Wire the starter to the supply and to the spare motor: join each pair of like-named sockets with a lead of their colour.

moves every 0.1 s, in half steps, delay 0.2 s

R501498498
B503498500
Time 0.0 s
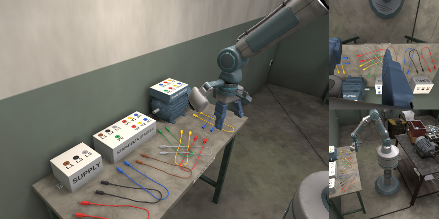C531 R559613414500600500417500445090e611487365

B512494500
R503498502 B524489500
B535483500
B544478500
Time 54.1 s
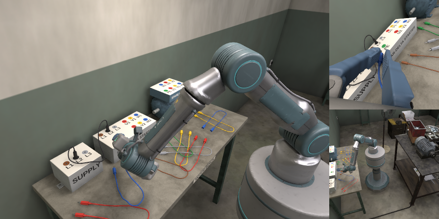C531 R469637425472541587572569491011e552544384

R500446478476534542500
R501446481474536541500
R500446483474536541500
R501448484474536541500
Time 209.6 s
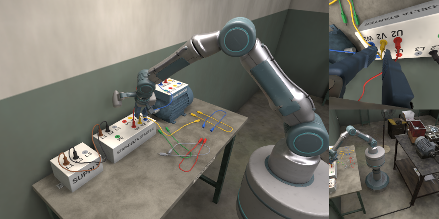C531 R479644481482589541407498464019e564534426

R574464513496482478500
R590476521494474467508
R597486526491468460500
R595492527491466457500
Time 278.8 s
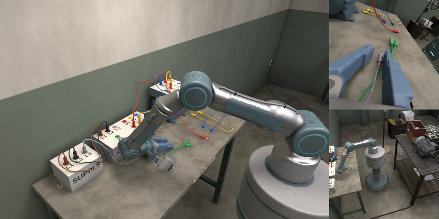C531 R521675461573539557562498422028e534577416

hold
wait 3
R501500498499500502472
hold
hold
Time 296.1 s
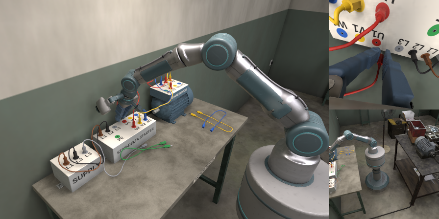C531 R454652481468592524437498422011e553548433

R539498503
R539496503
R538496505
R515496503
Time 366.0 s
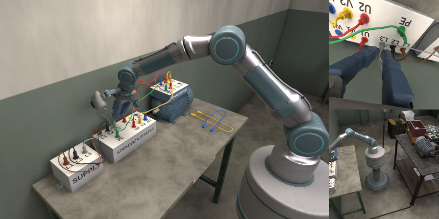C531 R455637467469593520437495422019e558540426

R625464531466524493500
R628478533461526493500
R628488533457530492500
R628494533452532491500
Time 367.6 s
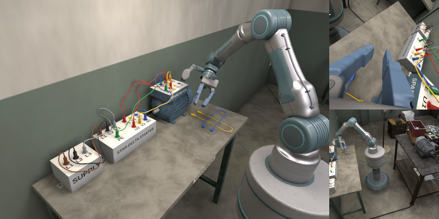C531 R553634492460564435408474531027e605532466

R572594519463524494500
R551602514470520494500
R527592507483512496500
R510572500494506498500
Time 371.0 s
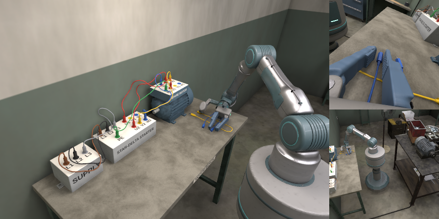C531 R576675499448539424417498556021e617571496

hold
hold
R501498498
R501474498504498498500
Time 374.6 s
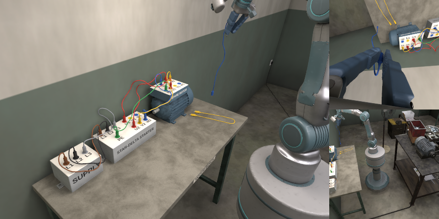C531 R585554531481592533407494464011e624508420

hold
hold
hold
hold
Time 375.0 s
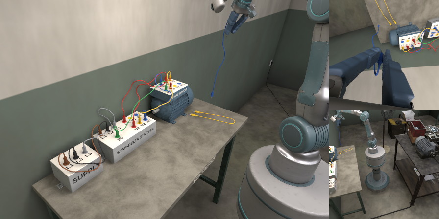C531 R585554531481592533407494464011e624508420

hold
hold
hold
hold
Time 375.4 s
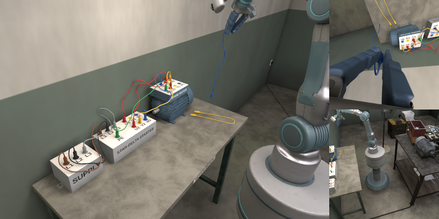C531 R585554531481592533407494464011e624508420

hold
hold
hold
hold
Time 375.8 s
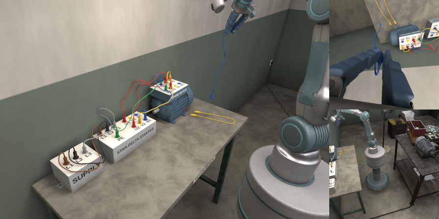C531 R585554531481592533407494464011e624508420

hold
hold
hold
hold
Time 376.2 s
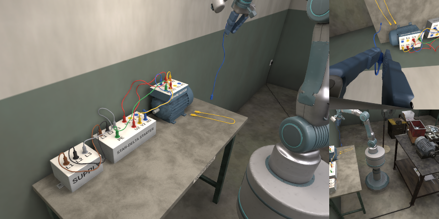C531 R585554531481592533407494464011e624508420

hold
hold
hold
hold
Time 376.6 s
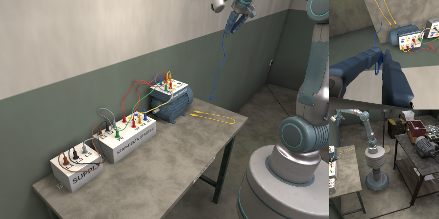C531 R585554531481592533407494464011e624508420

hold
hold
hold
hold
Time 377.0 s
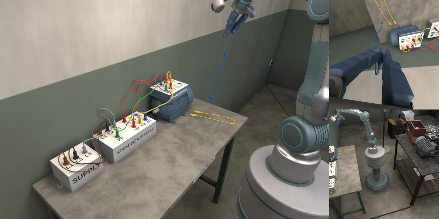C531 R585554531481592533407494464011e624508420

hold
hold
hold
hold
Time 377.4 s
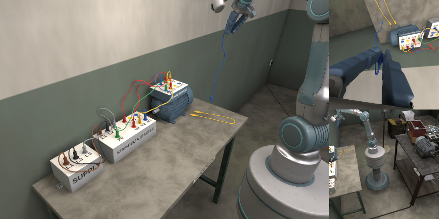C531 R585554531481592533407494464011e624508420

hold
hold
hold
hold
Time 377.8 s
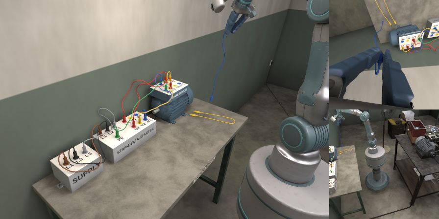C531 R585554531481592533407494464011e624508420

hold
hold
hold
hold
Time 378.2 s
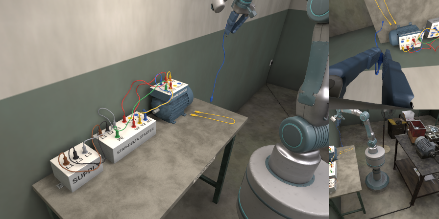C531 R585554531481592533407494464011e624508420

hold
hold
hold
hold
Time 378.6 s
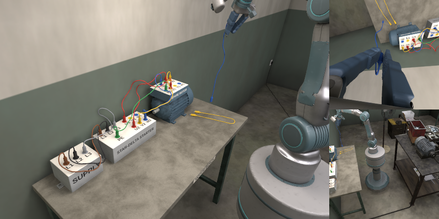C531 R585554531481592533407494464011e624508420

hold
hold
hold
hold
R499506473
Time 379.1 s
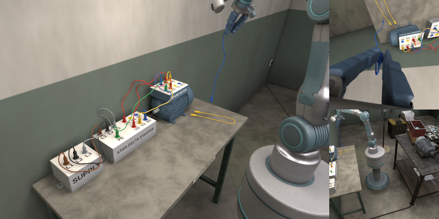C531 R585554531481592533407494464011e624508420

R497518449
R499520436
R497520437
R497518442500500500500
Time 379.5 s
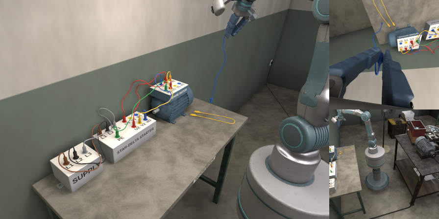C531 R584557524481592534407494464011e626507414

R497514442
R497506442
R496504439
R498522440
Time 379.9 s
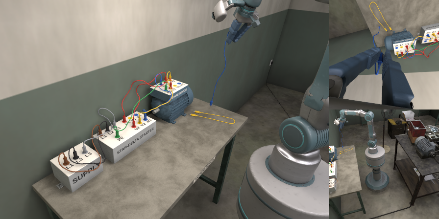C531 R583561512482592534407495465011e629506403

R497542442
R497540442
R496528443
R499516456
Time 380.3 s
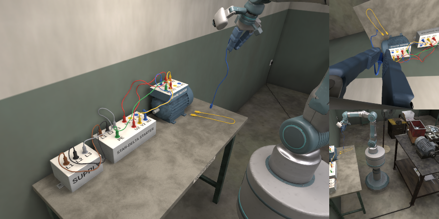C531 R582567499482592534407495465011e634506393

R499512470
R490522469
R479538461
R467558446
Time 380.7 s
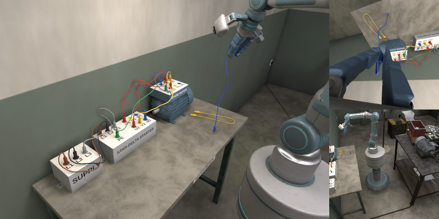C531 R582571491482592534407495465011e638507387

R460574435
R453584431
R449586437
R442588450
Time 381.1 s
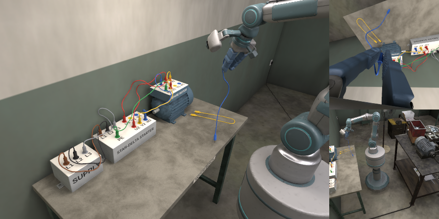C531 R574586480482592535407495465011e642508385

R435588467
R426582497
R422570531
R429548567
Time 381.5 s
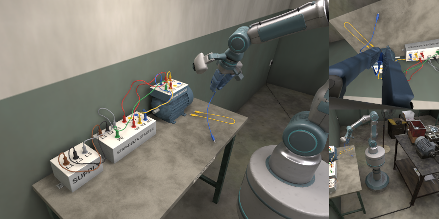C531 R561605471482592535407495465011e640507393

R438524593
R450506607
R458498612
R465492617
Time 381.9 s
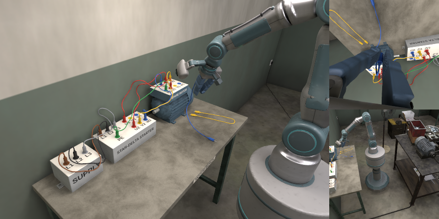C531 R546614486482593533407495464011e621506409

R468488619
R473486620
R474488621
R475492619
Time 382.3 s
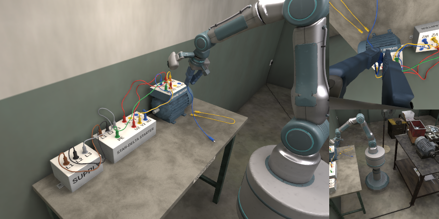C531 R538613510482593533407495464011e609511424

R478500616
R485516592
R491530562
R496528534
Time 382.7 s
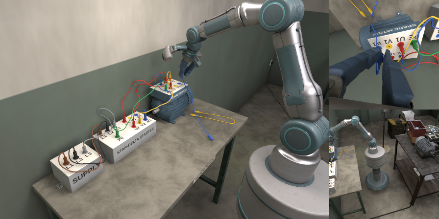C531 R532613535482593533407495464011e599519441

R501520513
hold
R503500500
hold
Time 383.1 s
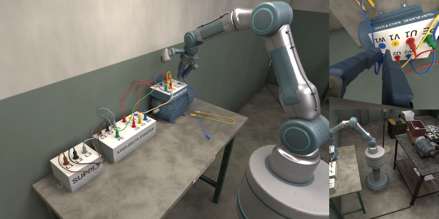C531 R532619541482592534407495464011e596524448

hold
R501498498
hold
hold
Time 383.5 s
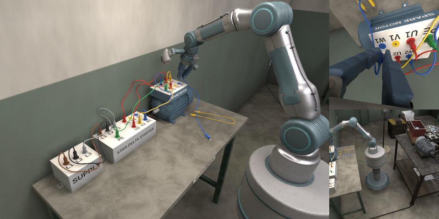C531 R532619541482592534407495464011e596524448

hold
hold
R503498500
hold
R503496500
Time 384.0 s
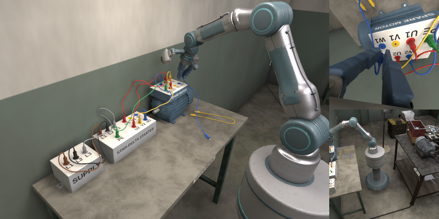C531 R532619541482592534407495464011e596524448

hold
hold
R502506497503500500500
R501514496506500499500
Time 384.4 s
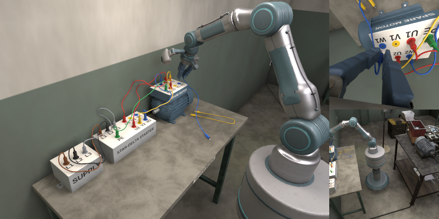C531 R532619541482592534407494464011e596524448

R501514496
R501510496
R501508498
R501508498
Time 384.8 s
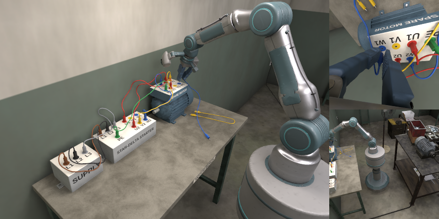C531 R532622541482592536407496464011e595524448

R501510498
R501510498
R501512498498500499500
R503514500494500498500
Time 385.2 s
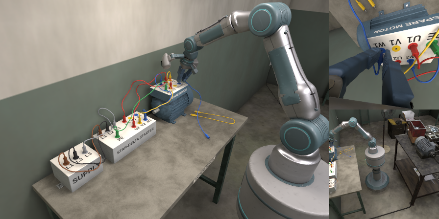C531 R532624541482591536407496464011e595524449

R503518500
R504522498
R503528495
R503534495
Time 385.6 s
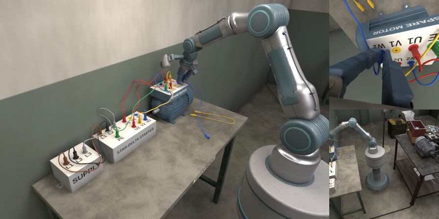C531 R531626541482592535407495464011e594526450

R503532495
R505524496
R504514498
R504504498
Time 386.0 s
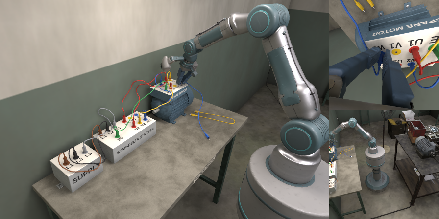C531 R531627541482592536407496464011e594526450

R503498500
R503496500
R503494500
hold
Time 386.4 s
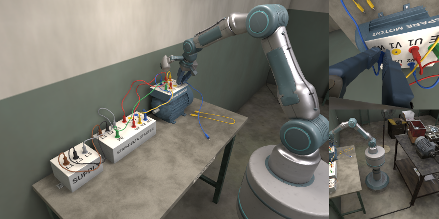C531 R531627541483593534407496464011e594526451

hold
R503494500500500500510
R503494500500500500508
hold
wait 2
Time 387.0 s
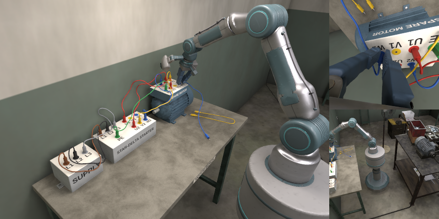C531 R531627541483593533407496464011e594526451

hold
R504496498
R502490497
R502478494
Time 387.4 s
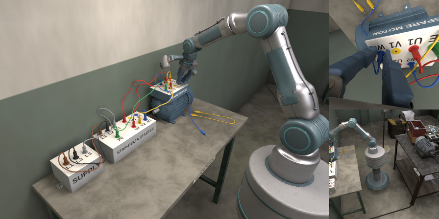C531 R531627541483593533407496464019e594526451

R504464491
R506450487
R507438486
R513438478
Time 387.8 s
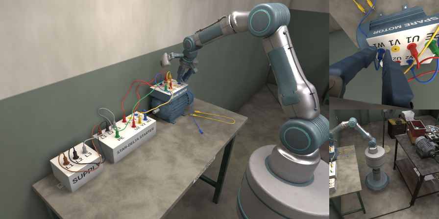C531 R532623540483593534407496464019e595525449

R523450463498500499500
R539470437491498499500
R557492408481498499500
R571512391472496498508
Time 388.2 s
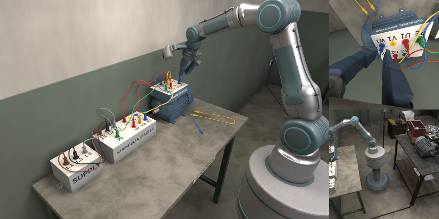C531 R534611535483593533407496464019e599519442

R574526386466496496500
R569542390462496495500
R567554393459494496500
R562570400458494497500
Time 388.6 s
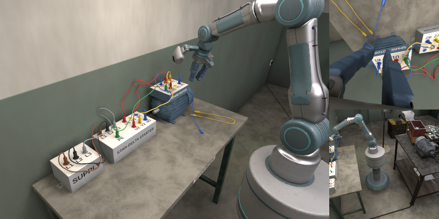C531 R547613514483597516407490463027e609513432

R558582406456494496500
R549596419457494495500
R540608435459494496500
R531618451463496496500
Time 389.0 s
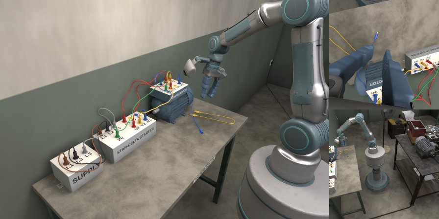C531 R560627492485598487409481464027e611513433

R522622464466496496500
R514612476472496498500
R507594486482498497500
R503568492491500499500
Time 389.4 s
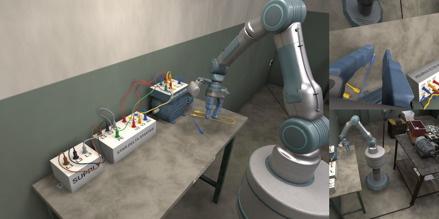C531 R567652482488591460410473467027e604523452

R501540496
R501520498
hold
hold
